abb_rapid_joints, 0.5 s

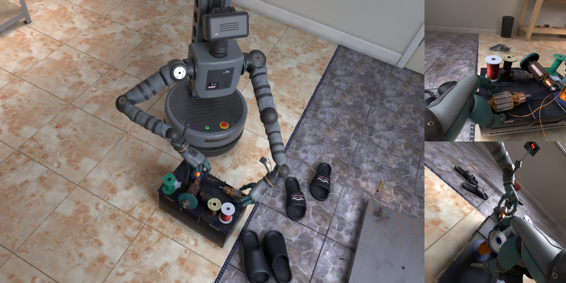R joints 29 68 -46 120 71 -44 -9, 392 -159 229, 8 8 -99, 63 77 11, 76, tips 15 1 124, 24 92 125, 6 92 125, -10 40 66, -21 39 60. L joints 62 3 -35 15 90 -66 -39, 552 -4 195, -37 -53 -76, -80 60 -3, 54, tips 15 -13 125, 24 -81 125, 6 -81 125, -10 -41 68, -22 -39 60. Torso joints 88. Camera 1254 -507 1595, -57 26 -78, 29 95 11
T_ROB_R: MoveAbsJ [28.7,67.9,-46.3,120.3,71.0,-43.5,-8.8], vmax, fine, tool0;
T_ROB_R: g_MoveTo 75.8;
T_ROB_R: Set_thumb [14.5,1.3,124.1];
T_ROB_R: Set_index [23.6,92.2,125.2];
T_ROB_R: Set_middle [5.8,91.9,125.3];
T_ROB_R: Set_ring [-9.8,40.1,65.8];
T_ROB_R: Set_little [-21.0,38.9,59.5];
T_ROB_L: MoveAbsJ [61.9,2.8,-35.1,15.1,90.4,-65.6,-39.0], vmax, fine, tool0;
T_ROB_L: g_MoveTo 53.6;
T_ROB_L: Set_thumb [14.6,-12.6,124.5];
T_ROB_L: Set_index [23.7,-81.0,125.3];
T_ROB_L: Set_middle [6.0,-81.5,125.1];
T_ROB_L: Set_ring [-10.0,-40.6,67.9];
T_ROB_L: Set_little [-21.6,-39.3,59.8];
Set_torso [88.4];

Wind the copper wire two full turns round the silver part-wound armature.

T_ROB_R: MoveAbsJ [28.8,68.0,-46.2,120.4,71.0,-43.7,-8.7], vmax, fine, tool0;
T_ROB_R: g_MoveTo 76.5;
T_ROB_R: Set_thumb [14.7,1.2,124.3];
T_ROB_R: Set_index [23.5,92.9,125.0];
T_ROB_R: Set_middle [5.8,92.1,125.3];
T_ROB_R: Set_ring [-9.8,40.2,65.8];
T_ROB_R: Set_little [-20.7,38.8,59.6];
T_ROB_L: MoveAbsJ [60.7,4.1,-34.5,19.4,89.2,-66.1,-36.2], vmax, fine, tool0;
T_ROB_L: g_MoveTo 54.0;
T_ROB_L: Set_thumb [14.7,-12.3,124.5];
T_ROB_L: Set_index [23.7,-81.2,125.3];
T_ROB_L: Set_middle [6.0,-81.6,125.1];
T_ROB_L: Set_ring [-10.0,-40.6,66.9];
T_ROB_L: Set_little [-21.4,-39.1,59.9];
Set_torso [87.5];
